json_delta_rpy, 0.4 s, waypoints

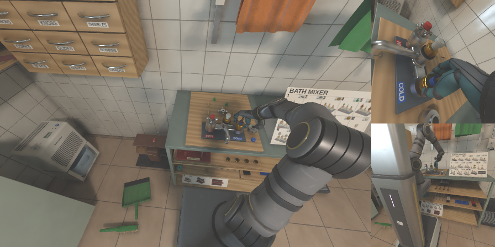R 486 -76 856, -1 -1 -100, 74 68 -1, 34, tips 14 16 104, 18 62 105, 3 63 104. Base. Camera 15 165 1405, 63 6 -77, 9 -100 0

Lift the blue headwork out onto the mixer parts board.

{"arm": {"position": {"x": -0.3, "y": -2.0, "z": 4.1}, "rotation": {"roll": 0.3, "pitch": -0.1, "yaw": 54.7}, "grip": 0.23, "thumb": {"thumb_x": 0.6, "thumb_y": 23.6, "thumb_z": -6.8}, "index": {"index_x": -0.8, "index_y": -15.0, "index_z": -3.7}, "middle": {"middle_x": 0.9, "middle_y": -5.7, "middle_z": -1.4}}, "base": {"forward": 0.1, "left": 0.1, "turn_left": 0.0}}
